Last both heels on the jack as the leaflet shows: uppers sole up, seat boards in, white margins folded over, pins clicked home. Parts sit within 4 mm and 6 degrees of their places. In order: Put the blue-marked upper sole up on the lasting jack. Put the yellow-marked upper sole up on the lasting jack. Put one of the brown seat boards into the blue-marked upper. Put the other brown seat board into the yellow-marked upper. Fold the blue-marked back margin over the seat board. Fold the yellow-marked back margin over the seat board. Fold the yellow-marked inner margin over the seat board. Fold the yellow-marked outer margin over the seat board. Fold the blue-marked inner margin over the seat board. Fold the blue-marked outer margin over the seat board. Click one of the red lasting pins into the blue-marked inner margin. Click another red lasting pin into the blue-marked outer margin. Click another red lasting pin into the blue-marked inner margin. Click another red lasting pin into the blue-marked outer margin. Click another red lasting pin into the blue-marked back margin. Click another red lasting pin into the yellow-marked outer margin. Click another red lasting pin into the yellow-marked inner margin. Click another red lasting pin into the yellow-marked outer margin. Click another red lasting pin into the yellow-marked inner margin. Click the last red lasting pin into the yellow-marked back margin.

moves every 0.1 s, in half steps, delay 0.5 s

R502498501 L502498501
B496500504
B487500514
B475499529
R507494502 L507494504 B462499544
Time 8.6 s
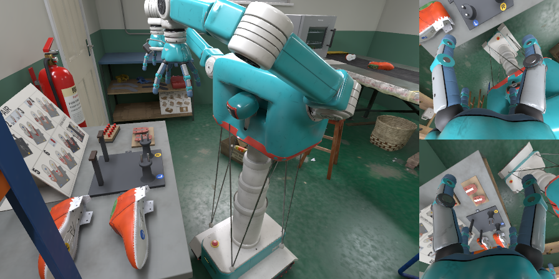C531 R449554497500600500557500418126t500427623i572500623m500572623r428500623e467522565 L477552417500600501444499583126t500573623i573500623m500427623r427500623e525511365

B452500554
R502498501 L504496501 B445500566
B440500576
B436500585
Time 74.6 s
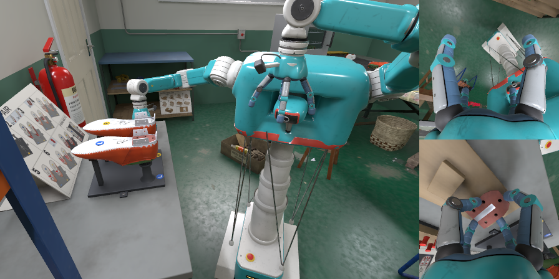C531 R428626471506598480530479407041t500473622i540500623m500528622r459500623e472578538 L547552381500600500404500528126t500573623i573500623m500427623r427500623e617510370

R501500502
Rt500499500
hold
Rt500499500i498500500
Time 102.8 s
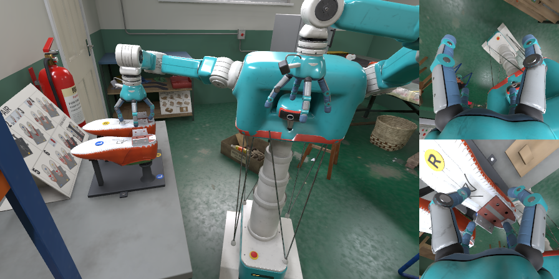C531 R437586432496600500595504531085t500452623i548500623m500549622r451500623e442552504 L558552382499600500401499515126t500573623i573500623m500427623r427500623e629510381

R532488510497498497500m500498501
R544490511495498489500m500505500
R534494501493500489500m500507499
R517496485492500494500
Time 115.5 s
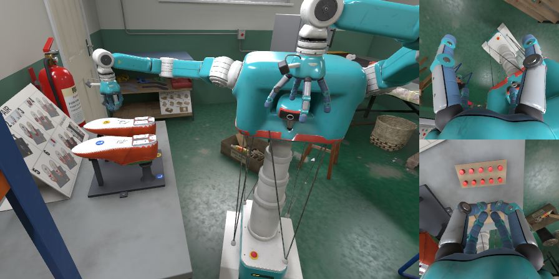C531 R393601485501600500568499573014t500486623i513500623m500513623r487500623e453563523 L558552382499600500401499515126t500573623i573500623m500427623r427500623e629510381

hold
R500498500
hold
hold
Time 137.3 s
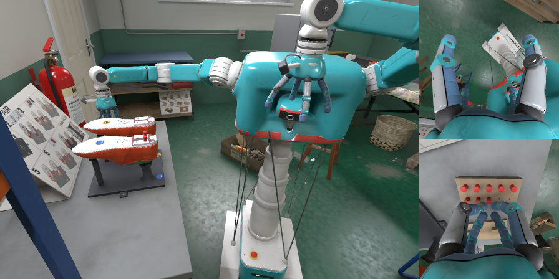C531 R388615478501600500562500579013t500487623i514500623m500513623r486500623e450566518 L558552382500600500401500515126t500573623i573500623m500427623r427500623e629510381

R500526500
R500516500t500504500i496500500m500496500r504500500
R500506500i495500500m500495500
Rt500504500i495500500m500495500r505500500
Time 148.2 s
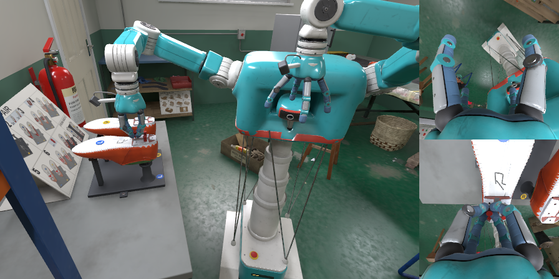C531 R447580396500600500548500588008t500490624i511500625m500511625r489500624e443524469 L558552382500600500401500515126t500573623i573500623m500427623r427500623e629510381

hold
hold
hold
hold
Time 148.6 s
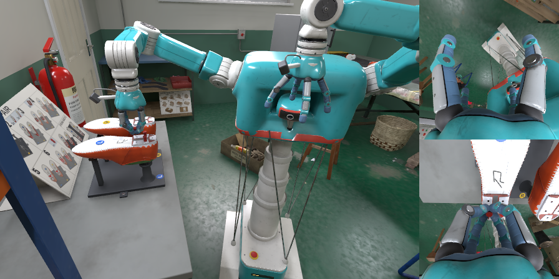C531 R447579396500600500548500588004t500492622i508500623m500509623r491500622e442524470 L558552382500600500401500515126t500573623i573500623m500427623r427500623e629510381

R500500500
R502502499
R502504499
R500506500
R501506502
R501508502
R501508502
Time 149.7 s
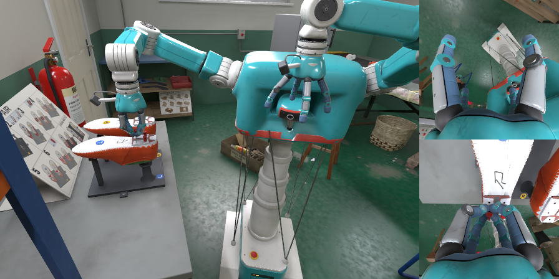C531 R447581396500600500548500588004t500492622i508500623m500509623r491500622e443524469 L558552382500600500401500515126t500573623i573500623m500427623r427500623e629510381

R501508502
R501508502
R501510504
hold
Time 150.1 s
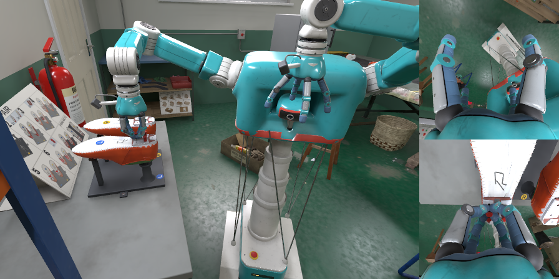C531 R447583396500600500548500588004t500492622i508500623m500509623r491500622e443524469 L558552382500600500401500515126t500573623i573500623m500427623r427500623e629510381

hold
R501494502
R501486502
R501482502
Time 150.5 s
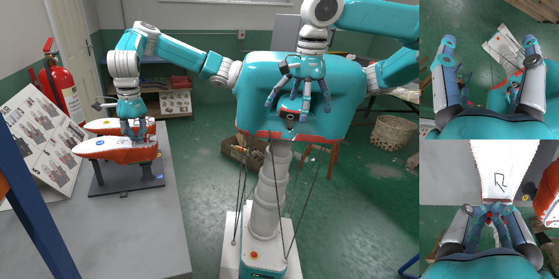C531 R447585396500600500548501588004t500492622i508500622m500509623r491500622e443524469 L558552382500600500401499515126t500573623i573500623m500427623r427500623e629510381

R502478501
R502478501
R498484501t500525480r535500467
R498490501
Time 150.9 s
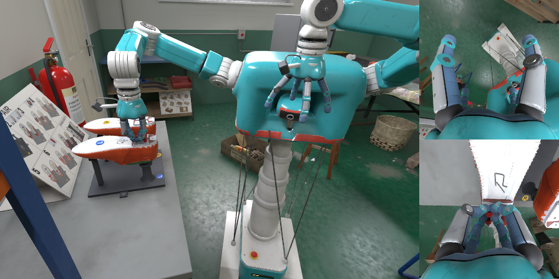C531 R447585396500600500548500588004t500492622i508500622m500509623r491500622e443524469 L558552382500600500401500515126t500573623i573500623m500427623r427500623e629510381

hold
hold
R501498502
hold
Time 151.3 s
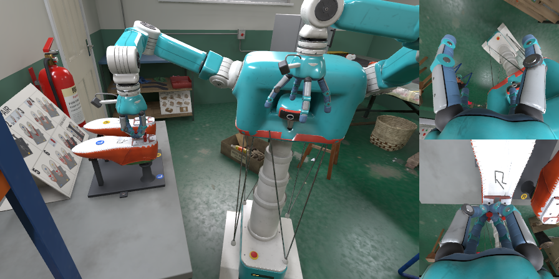C531 R448581396500600500548500588004t500492622i508500622m500509623r491500622e443524469 L558552382500600500401499515126t500573623i573500623m500427623r427500623e629510381

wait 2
R501500502
R501502502
R501504502
R499506502
R499506502
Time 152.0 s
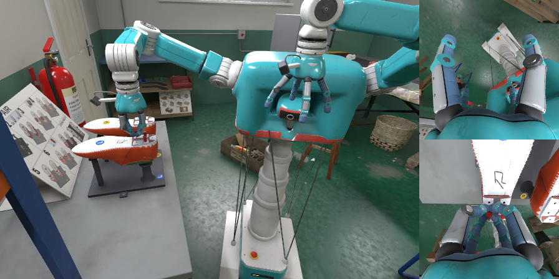C531 R447580396500600500548500588004t500492622i508500622m500509623r491500622e443524469 L558552382500600500401500515126t500573623i573500623m500427623r427500623e629510381

R501506502
R501506502
R501506502
R501506502
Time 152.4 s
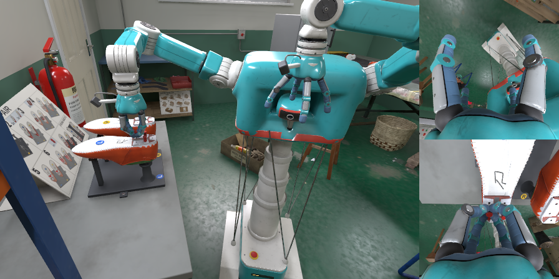C531 R447582396500600500548500588004t500492622i508500622m500509623r491500622e443524469 L558552382500600500401500515126t500573623i573500623m500427623r427500623e629510381

R501506502
R501506502
R501498502
hold
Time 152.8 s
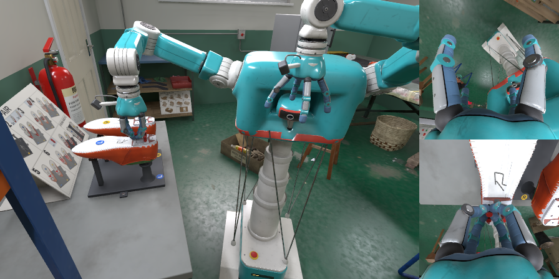C531 R447583396500600500548500588004t500492622i508500622m500509623r491500622e443524469 L558552382500600500401500515126t500573623i573500623m500427623r427500623e629510381

hold
hold
hold
hold
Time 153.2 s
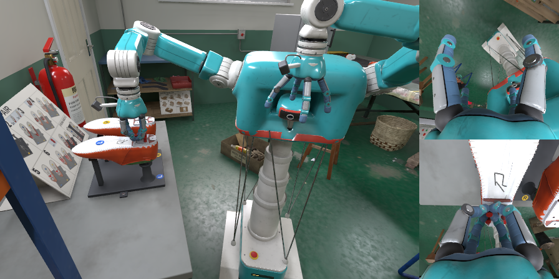C531 R447584396500600500548501588004t500492622i508500622m500509623r491500622e443524469 L558552382500600500401499515126t500573623i573500623m500427623r427500623e629510381

hold
R501496502
R501492502
R502492501
hold
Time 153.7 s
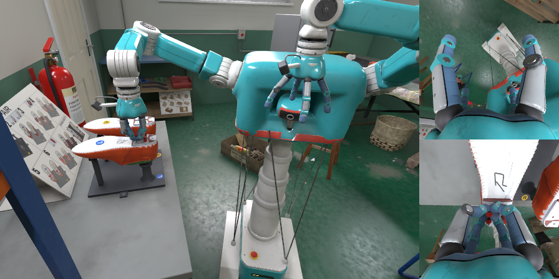C531 R447584396500600500548500588004t500492622i508500622m500509623r491500622e443524469 L558552382500600500401500515126t500573623i573500623m500427623r427500623e629510381

R502500501
R502502501
R503504503
R503506503
R501496502
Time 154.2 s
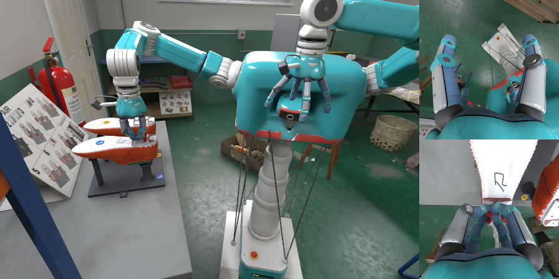C531 R447583396500600500548500588004t500492622i508500622m500509623r491500622e443524469 L558552382500600500401500515126t500573623i573500623m500427623r427500623e629510381

hold
Ri464500464m499463463
hold
hold
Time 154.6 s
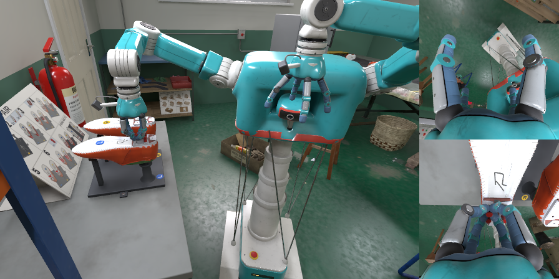C531 R447584396499600500548501588004t500492622i508500622m500509623r491500622e443524469 L558552382500600500401500515126t500573623i573500623m500427623r427500623e629510381

hold
hold
R501496502
R498496501
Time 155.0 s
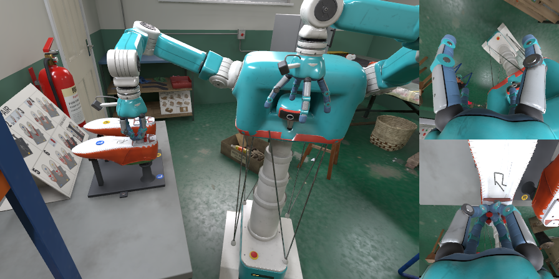C531 R447584396500600500548500588004t500492622i508500622m500509623r491500622e443524469 L558552382500600500401500515126t500573623i573500623m500427623r427500623e629510381

hold
R501500502
R501502502
R499504502
R499506502
R499506502
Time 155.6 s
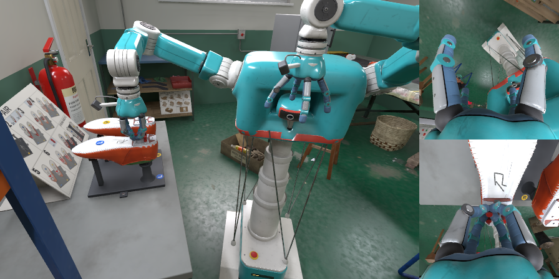C531 R447584396500600500548500588004t500492622i508500622m500509623r491500622e443524469 L558552382500600500401500515126t500573623i573500623m500427623r427500623e629510381

R501498502500500500500
hold
hold
hold
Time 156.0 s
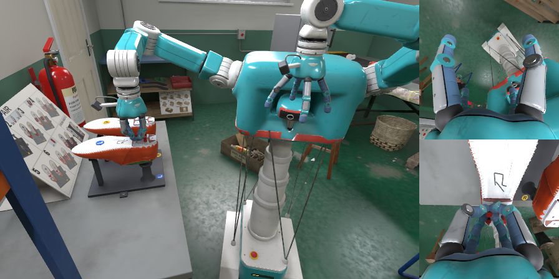C531 R447584396500600500548501588004t500492622i508500622m500509623r491500622e443524469 L558552382500600500401499515126t500573623i573500623m500427623r427500623e629510381

hold
hold
R499496502
R499494502
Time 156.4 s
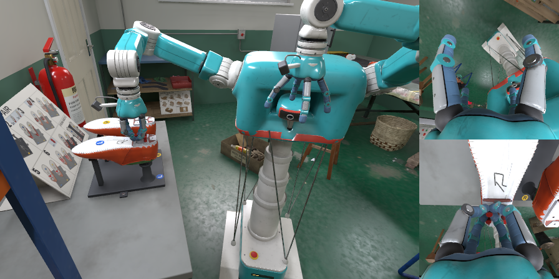C531 R447584396500600500548501588004t500492622i508500622m500509623r491500622e443524469 L558552382500600500401500515126t500573623i573500623m500427623r427500623e629510381

R498492501
R496492499
Rt500525481m499463462
R498496501
hold
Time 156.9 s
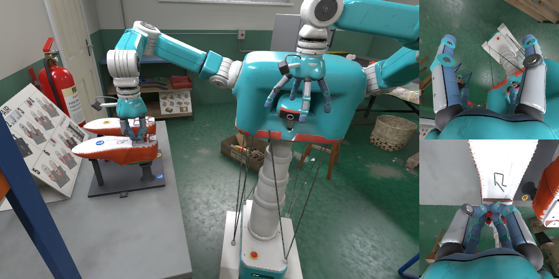C531 R447584396500600500548500588004t500492622i508500622m500509623r491500622e443524469 L558552382500600500401499515126t500573623i573500623m500427623r427500623e629510381

hold
hold
R502498501
R502500501
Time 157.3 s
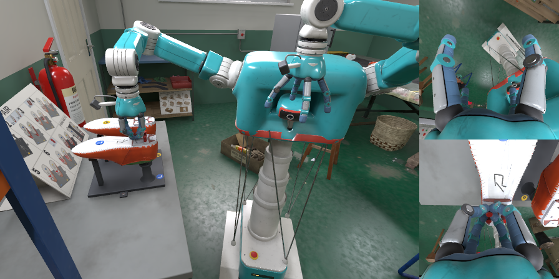C531 R447583396500600500548500588004t500492622i508500622m500509623r491500622e443524469 L558552382500600500401499515126t500573623i573500623m500427623r427500623e629510381

R502502501
R501502502
R501504502
R501506502
R499506502
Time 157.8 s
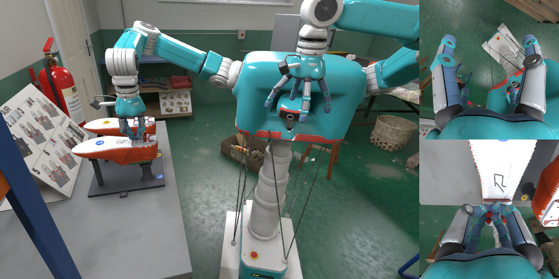C531 R447583396500600500548500588004t500492622i508500622m500509623r491500622e443524469 L558552382500600500401500515126t500573623i573500623m500427623r427500623e629510381

R499506502
R501498502
hold
hold
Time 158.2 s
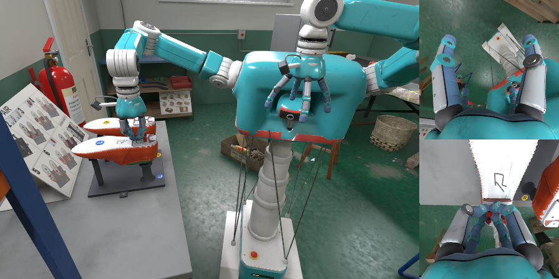C531 R447584396500600499548501588004t500492622i508500622m500509622r491500622e443524469 L558552382500600500401499515126t500573623i573500623m500427623r427500623e629510381

R501498502
hold
hold
hold
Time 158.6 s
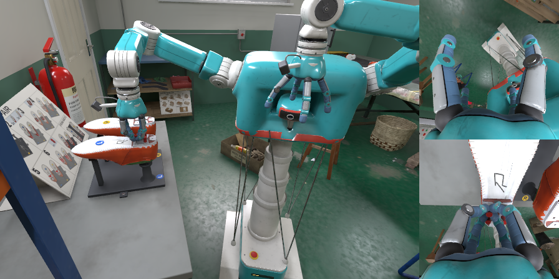C531 R447584396500600499548501588004t500492622i508500622m500509622r491500622e443524469 L558552382500600500401499515126t500573623i573500623m500427623r427500623e629510381

R499504502m499463463
R499508502
R499512502
R499514502
R499516504
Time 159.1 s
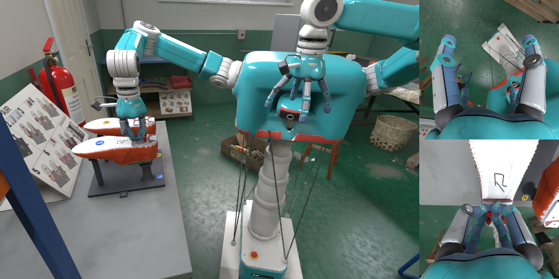C531 R447584396500600500548501588004t500492622i508500622m500509622r491500622e443524469 L558552382500600500401500515126t500573623i573500623m500427623r427500623e629510381

R499518504
hold
hold
hold
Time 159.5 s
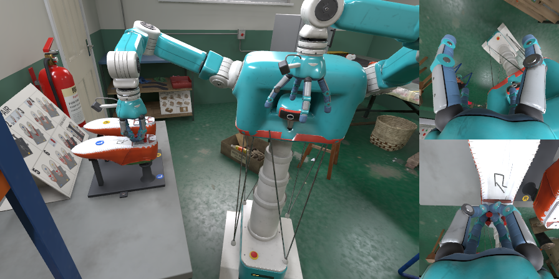C531 R447585396500600499548501588004t500492622i508500622m500509622r491500622e443524469 L558552382499600500401499515126t500573623i573500623m500427623r427500623e629510381

R497510505502500499500
hold
hold
R499502504t500516490i475500481m499474481r524500483
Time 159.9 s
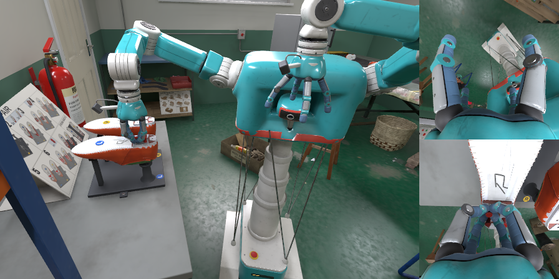C531 R447586396499600499548501588004t500492622i508500622m500509622r491500622e443524469 L558552382499600500401499515126t500573623i573500623m500427623r427500623e629510381

R499498504t500503499i495500498m500495498r505500498
R499498504t500499500i501500500m500501500r499500500
R499498504t500498500i502500500m500502500r498500500
Rt500498499
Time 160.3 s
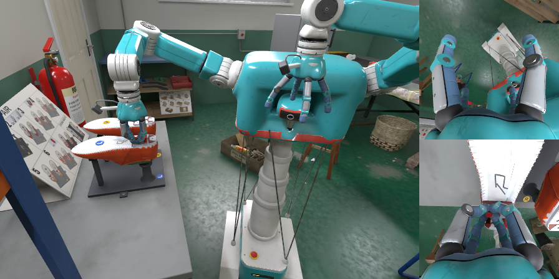C531 R447586396500600499548501588004t500492622i508500622m500509622r491500622e443524469 L558552382499600500401499515126t500573623i573500623m500427623r427500623e629510381

R499494502
R499474502m500500499
R494452508r500500499
R479452531500502500500
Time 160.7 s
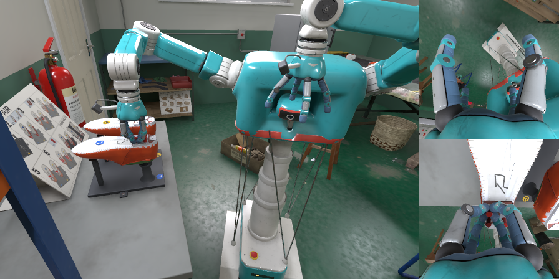C531 R447586396500600500548500588007t500490623i510500623m500510623r490500623e443524469 L558552382500600500401499515126t500573623i573500623m500427623r427500623e629510381

R459466557500504500500i502500500m500501500r499500500
R439484581500504500500t500499501m500502501
R425496599500506500500
R422508608501508502500t500499501r499500501e494590585
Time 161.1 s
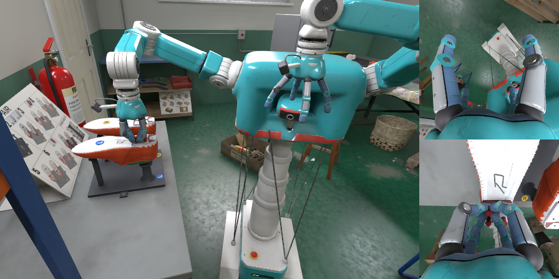C531 R447584396500600500548500588010t500488622i511500623m500512623r488500623e443524469 L558552382500600500401500515126t500573623i573500623m500427623r427500623e629510381

R422518610502508501500t500499500i501500500e508564583
R422524610502506501500e517548578
R422528608502506501500
R423532604500508500500
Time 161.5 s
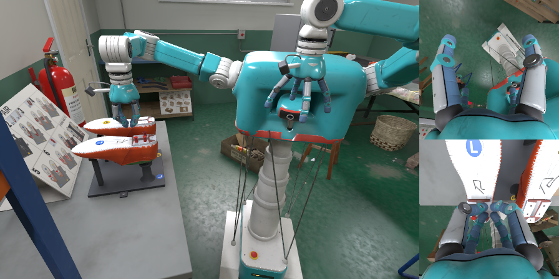C531 R439577407500600500550500587011t500488622i512500623m500512622r488500622e439534480 L558552382500600500401499515126t500573623i573500623m500427623r427500623e629510381

R424538603500508500500
R426544603502506501500
R428550600502506501500
R433560595500506500500
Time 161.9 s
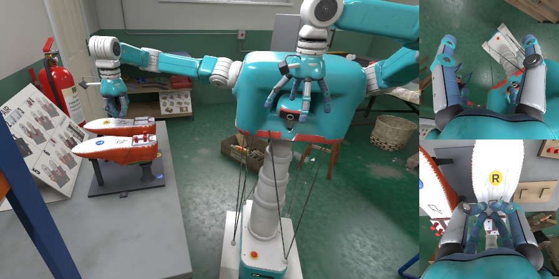C531 R424580427500600499553500585013t500487623i513500623m500513623r487500623e440550498 L558552382500600500401500515126t500573623i573500623m500427623r427500623e629511381

R439572587500506500500
R452578569
R467578546501504502500
R483564523
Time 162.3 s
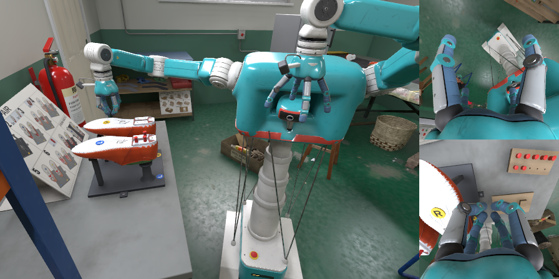C531 R404589452500600500558500581013t500486623i513500623m500513623r487500623e445558510 L558552382500600500401499515126t500573623i573500623m500427623r427500623e629511381

R495542505500500500500
R500520500
hold
R500498500
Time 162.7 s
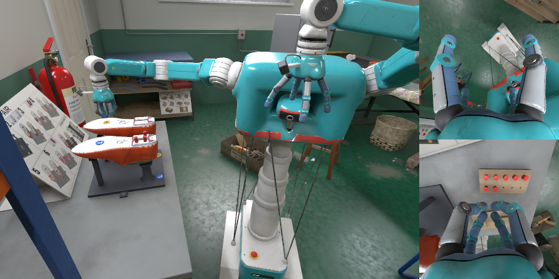C531 R391605470500600499561500579013t500486623i513500623m500513623r487500623e448563515 L558552382500600500401499515126t500573623i573500623m500427623r427500623e629511381

hold
hold
hold
hold
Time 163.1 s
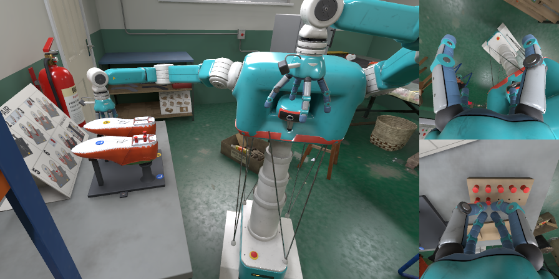C531 R389615473500600499562500579013t500486623i513500623m500513623r487500623e449567515 L558552382500600500401499515126t500573623i573500623m500427623r427500623e629511381

R502508499
R501520498498502501500
R501528498
R502532499
R500526500
R501516502t500504500i497500500m500496500r504500500
R500506500i496500500m500495500r505500500
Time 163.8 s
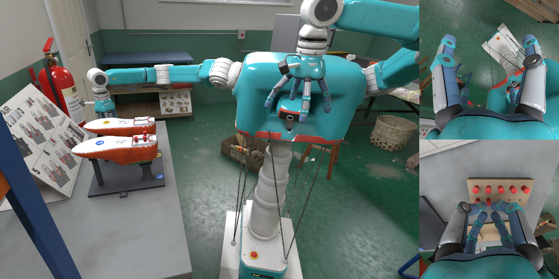C531 R389616473500600499562501578013t500486623i513500623m500513623r487500623e449568515 L558552382500600500401500515126t500573623i573500623m500427623r427500623e629511381

Rt500505500i496500500m500495500r505500500
Rt500499500m500499500r506500500
Rt500505497i492500496m500491495r508500495
R501500502t500511493i484500490m500483489r516500489
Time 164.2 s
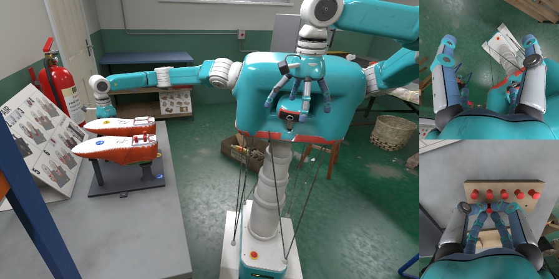C531 R389622472500600499563501578013t500486623i513500623m500513623r487500623e449571515 L558552382500600500401500515126t500573623i573500623m500427623r427500623e629511381

R501496502t500516490i478500485m500477484r522500484
R501476502t500515491m500478485r521500485
R500452500m500479486
R503426497501498502500t500514492
